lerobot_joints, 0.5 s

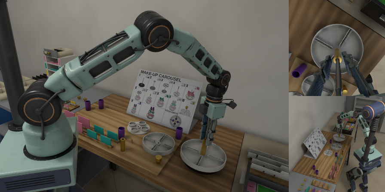R joints 3 52 16 75 -16 55 17, 632 71 127, 0 -1 -100, 0 -100 1, 35. Torso joints 368. Base. Camera 159 -562 639, 25 88 -40, 97 -26 5
{"j1.pos": 2.8, "j2.pos": 52.1, "j3.pos": 16.4, "j4.pos": 74.6, "j5.pos": -16.1, "j6.pos": 55.5, "j7.pos": 16.6, "grip.pos": 25, "t1.pos": 368.2, "forward.pos": 0.0, "left.pos": 0.0, "turn_left.pos": 0.0}

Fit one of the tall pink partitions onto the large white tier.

{"j1.pos": 4.7, "j2.pos": 38.2, "j3.pos": 18.8, "j4.pos": 86.3, "j5.pos": -14.0, "j6.pos": 57.6, "j7.pos": 22.7, "grip.pos": 25, "t1.pos": 367.6, "forward.pos": 0.0, "left.pos": 0.0, "turn_left.pos": 0.0}
